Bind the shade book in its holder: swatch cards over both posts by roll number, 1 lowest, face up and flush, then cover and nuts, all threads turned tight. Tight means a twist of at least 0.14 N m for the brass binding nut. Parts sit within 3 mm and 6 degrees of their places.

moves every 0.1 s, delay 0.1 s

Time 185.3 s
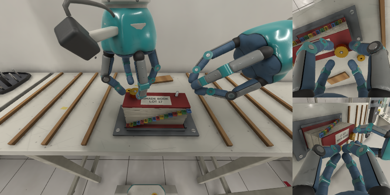C543 R525526288418557501461442572008t500489623i511500623m500511623r489500623e633470265 L493531292500600500409500458040t500527623i527500623m500473623r473500623e422466298 E500543

R511496502501499501500e509551470 L499497499500496500500
R509495502t500494500i506500500m500506500r493500500e501560469 L499497500500496500500
R506495501501498500500t500485500i515500500m500515500r485500500e488575469 L500498500500496500500
R511497504501501500500t500478500i522500500m500522500r478500500e476582465 L500498500500496500500
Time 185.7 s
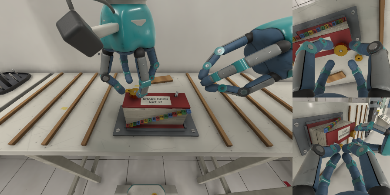C543 R529525288418557500460442571009t500489623i511500623m500511623r489500623e636491253 L493530292500600500412500453041t500527623i528500623m500473623r473500623e421466298 E500543

R514499505500503500500t500481500i521500500m500521500r479500500e475564469 L500498500500497500500
R510500502t500488500e479539481 L499497500500497500500
R503499500500501499500i507500500r493500500e487519492 L499497501500496500500
R500499500e494508498 L499498501500496500500
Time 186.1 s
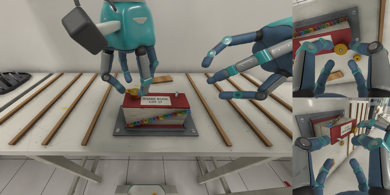C543 R534525289418557501461442571055t500465623i534500623m500534623r466500623e626518241 L493530292500600500415500447041t500527623i528500623m500472623r473500623e421466298 E500543

L500498500500497500500
L500498500500497500500
R500498499 L500498500500497500500
L500498500500498500500
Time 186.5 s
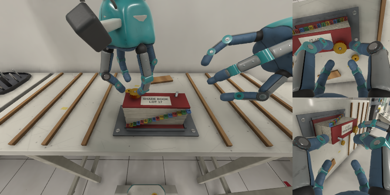C543 R534525290418558502461442572060t500463623i536500623m500537623r464500623e625520241 L493529293500600500418500443041t500527623i528500623m500472623r473500623e421466298 E500543

hold
hold
R496497502499501495500t500502500i498500500m500497500r502500500 L499495500500499499500
R491496505499503491500t500511500i490500500m500489500r510500500 L497491499
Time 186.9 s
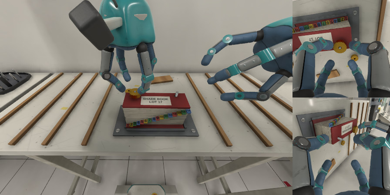C543 R534525289418558502461442572060t500463623i536500623m500537623r464500623e625520241 L493529293500600500419500441041t500527623i528500623m500472623r473500623e421466298 E500543

R485495510498503488500t500503499i495500499m500495499r505500499 L494488499499496496500
R480493513498503487500t500502500i498500500m500498500r502500500 L490485497498493494500t500496500i497500500m500503500r504500500
R474491517498503485500t500504500i496500500m500496500r504500500 L481488495498492492500t500490500i489500500m500511500r510500500
R470491519498504485500t500504501r503500501 L474491492497491491500t500496499i494500499m500506499r506500498
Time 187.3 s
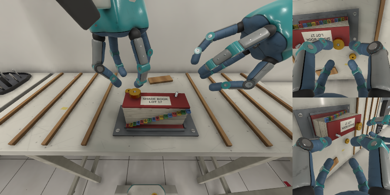C543 R528523294429570503455451575049t500468623i531500623m500531623r469500622e620515255 L490525293505600498423503436040t500526623i527500623m500473623r473500623e415464297 E500543

R467493520498504484500t500504500r504500500 L469495490497491490500t500498500i498500500m500502500r503500500
R467495520498504484500t500504499i494500499m500494499r506500499 L468496490497490490500t500499500i499500500m500501500r501500500
R466498519498504484500t500501500i499500500m500499500r502500500 L468497489497489489500t500493498i491500497m500509497r509500497
R466503518498504484500e449482533 L468498489496490489500t500498500i498500500m500502500r503500500
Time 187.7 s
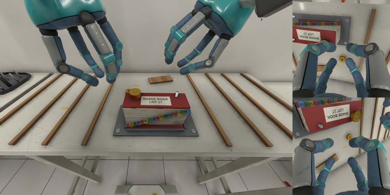C543 R517521302445584504450464578040t500473623i527500623m500527623r473500623e604507278 L480522289518598496432510428029t500521623i521500623m500479623r479500623e395466290 E500543

R465507516498504484500e448484526 L468498490496490489500t500498499i497500499m500503499r503500499
R466509515498504484500e448483521 L470498490497490490500t500494497i491500496m500509496r509500496
R467511514499504484500 L474498490497490490500t500500501i499500500m500501500r501500500
R467514513499504485500 L477498492497490490500t500496499i494500498m500506498r506500498
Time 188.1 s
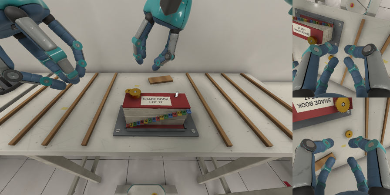C543 R500524311470595503448481583038t500474623i526500623m500526623r474500623e581499290 L465522285537593496448516416017t500516621i515500621m500485621r486500621e374467275 E500543

R470519512498504486500 L480498494497490490500t500503502i504500503m500496503r495500503
R474524510498503487500 L484498494497491491500t500498499i497500499m500503499r503500499
R482527506499503489500 L489498496497492492500t500503502i504500503m500496503r495500503
R488527503500502492500 L493499497498493493500r496500502
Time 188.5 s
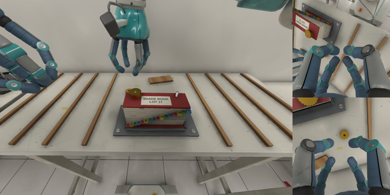C543 R488533316492600501450495586039t500474623i526500623m500526623r474500623e560492293 L457521282550586498464519409015t500515622i513500621m500487621r487500621e362465259 E500543

R493524501500501496500 L496499498499495495500i504500502m500496502
R496519500
R498514499
R499509499e497508496
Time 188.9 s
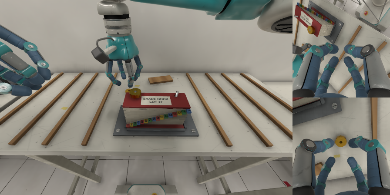C543 R484543317500600500451500587039t500474623i526500623m500526623r474500623e552494291 L455521282557582500472519406019t500517623i516500623m500484623r484500623e359464253 E500543

R499504499500500500500
hold
hold
hold
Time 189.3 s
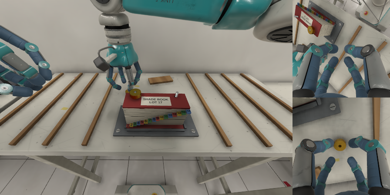C543 R484547317500600500451500587039t500474623i526500623m500526623r474500623e551496290 L455521282557582500472519406020t500517623i517500623m500483623r484500623e359464253 E500543

R501503500
R502507501
R502512501
R502514501
R501512500
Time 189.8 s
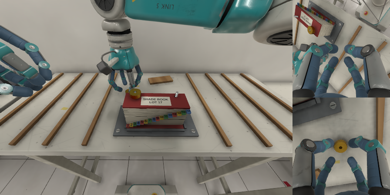C543 R484551318500600500451500587039t500474623i526500623m500526623r474500623e551497290 L455521282557582500472519406020t500517623i517500623m500483623r484500623e359464253 E500543

R500508499t500504500i497500500m500496500r504500500
R500504499t500512500i489500500m500488500r511500500
R500501499i489500500m500489500
Rt500503499i496500499m500495499r505500499
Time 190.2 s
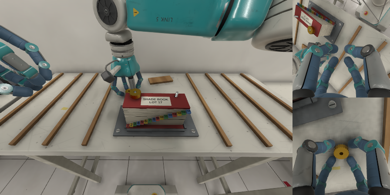C543 R485555318500600500451500587030t500478623i523500623m500522623r478500623e551499289 L455521282557582500472519406020t500517623i517500623m500483623r484500623e359464253 E500543

R500498499t500506497i492500496m500490495r509500496
R500492499t500510494i486500492m500484491r515500492
R500482499t500511494i485500492r515500492
R501469499500498500500i486500493
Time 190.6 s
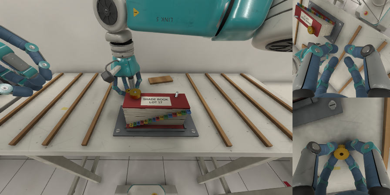C543 R485554318500600500451500587022t500482623i518500622m500518623r483500623e551499289 L455521282557582500472519406020t500517623i517500623m500483623r484500623e359464253 E500543

R504460498500496500500t500510495i486500494 L501499499t500495500i496500500m500504500r504500500
R512457492500494500500 L508501501502502496500i495500500m500505500r505500500
R521459486500492500500e527483511 L518502502504504492500t500495500i495500500m500505500r505500500
R531467480500490500500e537480511 L531505504505505490500t500496499i495500498m500505498r505500498
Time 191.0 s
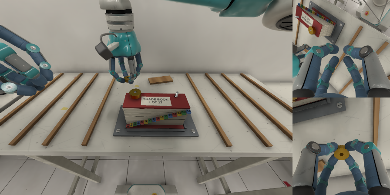C543 R486541317500600500448500585021t500483622i518500622m500518623r483500622e555492293 L455522282557582500472520406016t500515623i515500623m500485623r485500623e359466254 E500543

R538476476500489499500e543479509 L542507507505506490500t500499500i498500500m500502500r502500500
R541486474499489499500e546480505 L548510508505506489500
R541494474499490500500e545488500 L549513507506506488500
R536499476499490500500 L543516505506505488500
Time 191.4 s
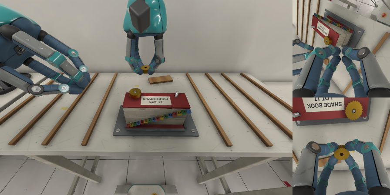C543 R500528308500600501435499576021t500483622i518500622m500517623r483500622e573483296 L470524285569572500468531410008t500511623i511500623m500489623r489500623e366478265 E500543

R529503479499490500500 L534517503506505489500
R520503485500492500500 L521515502504504492500
R513502490500495499500 L511512500503502495500
R506500495 L505508499
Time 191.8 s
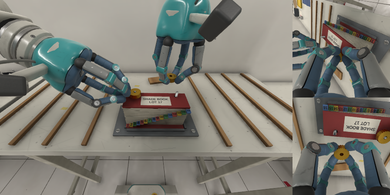C543 R515529298499600500424499565021t500483622i518500622m500517623r483500622e587483294 L488532287581559499467544416009t500511623i511500623m500489623r489500623e375492271 E500543

R502499498 L501506499
L500506499
L500507499
Lm500501500r499500500
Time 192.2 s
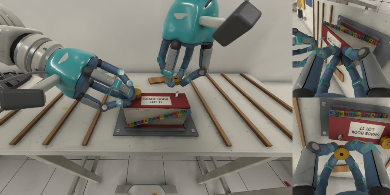C543 R517529297500600500423500564021t500483622i518500622m500517623r483500622e588483294 L490534287583556500468547417009t500511623i511500623m500489623r490500623e376495270 E500543

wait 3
Lr498500501
R500499501
Lm500502501
Lr497500501
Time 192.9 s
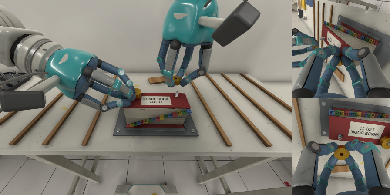C543 R517529297500600500423500564021t500483622i518500622m500517623r483500622e588483294 L490534287583556500468547418009t500511623i511500623m500488623r490500623e376495270 E500543

hold
Lm500502500
R501499499
R502500495 Lm500503500r497500501
R504501490
R504502488
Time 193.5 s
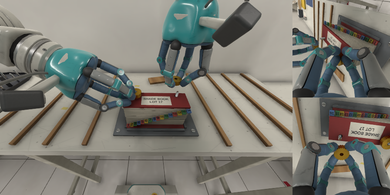C543 R517530296500600500423500564021t500483622i518500622m500517623r483500622e589483294 L490534287583556500469547418009t500511623i511500623m500489623r490500623e376495270 E500543

R503502490
R502502495
R501502499
R500502500
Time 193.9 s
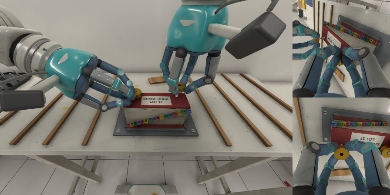C543 R518531293500600500423500564021t500483622i518500622m500517623r483500622e590484293 L490534287583556501469547418009t500511623i511500623m500489624r489500623e376495270 E500543

R500502500 Lr497500502
R500503500 Lm500503499
R500504500
R500504500
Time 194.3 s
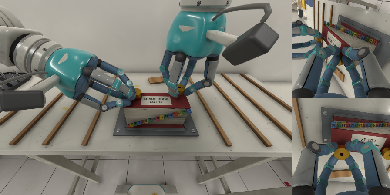C543 R518532293500600500423500564021t500483622i518500622m500517623r483500622e590485293 L490534287583556501469547418009t500511623i511500623m500489624r489500623e376495270 E500543

R500503500
R500502500
Lm500504499
hold
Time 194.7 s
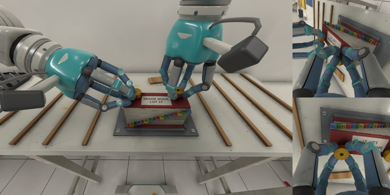C543 R518534293500600500423500564021t500483622i518500622m500518623r483500622e590486293 L490534287583556500468547418009t500511623i511500623m500489623r490500623e376495270 E500543

hold
R500499500500522501500
R499499499500544501500t500508497i488499495m501487494r511499495 Lr496500501
R499498499500553500500t500506498i490499496m501490495r509499496
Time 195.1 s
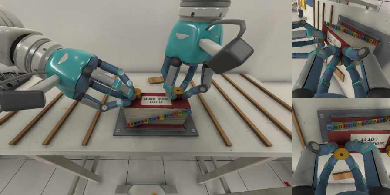C543 R518534293500600500439500579021t500483622i518500622m500517622r483500622e590487293 L490534287583556500468547418009t500511623i511500623m500489623r490500623e376495270 E500543

R499499500500554500500t500507497i490499495m501489495r510499495e498501500
R498499500500554500500t500508496i488499494m501487494r512499494
R498499500500554500500t500509496i487499494m501485493r514499493
R498499500499554501500t500510495i487499493m501485492r515499492e499501500
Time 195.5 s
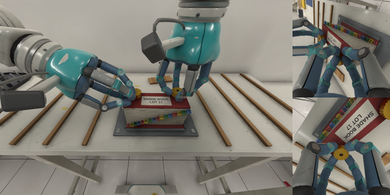C543 R518535293500600500505500600021t500483623i517500622m500518623r482500623e589489292 L490534287583556501469547418009t500511623i511500623m500489623r490500623e376495270 E500543

R498499501500554501500i487499493r516499492e500494502 Lm500505499
R498499501500554500500i487499494r515499493
R498498501500554500500i488499494m500484492r515499492
R498499502500554501500e500500500
